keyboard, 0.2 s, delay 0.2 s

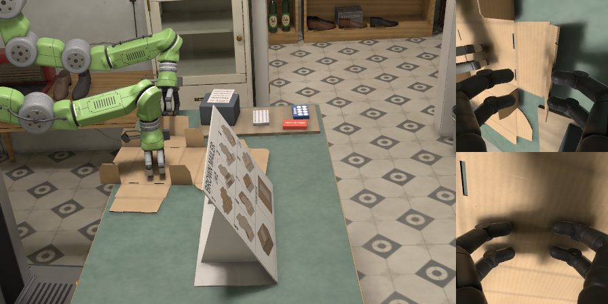R -280 949 1614, 1 100 1, -11 -1 99, 45, tips 18 -30 130, 18 31 130, -18 31 131, -18 -31 130. L -260 877 1839, -7 86 -51, 12 51 85, 42, tips 18 29 129, 18 -29 130, -18 -29 130, -18 28 129. Base. Camera 949, -3 49 87, 100 6 0

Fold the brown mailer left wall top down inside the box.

R> z9 L> d1 r4 w5 x12 thumb 0 -7 -2 index 0 11 -3 middle 0 11 -3 ring 0 -10 -3
